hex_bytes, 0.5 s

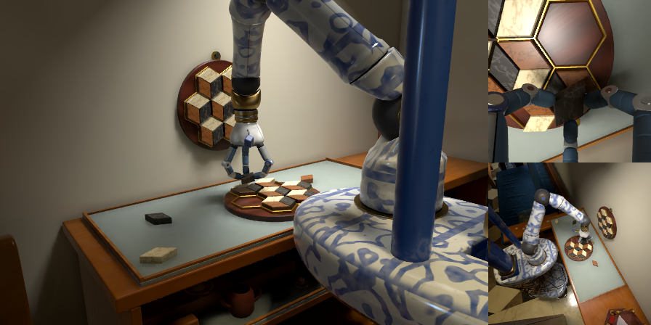R 1 305 1013, -1 100 0, -89 0 45, 37, tips 0 -27 133, 22 14 132, -22 14 133. Base. Camera 374, -1 25 97, 100 3 0

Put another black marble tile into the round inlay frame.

4B25B68488107FB223D8A8008008008008008007EF7F9803800800800
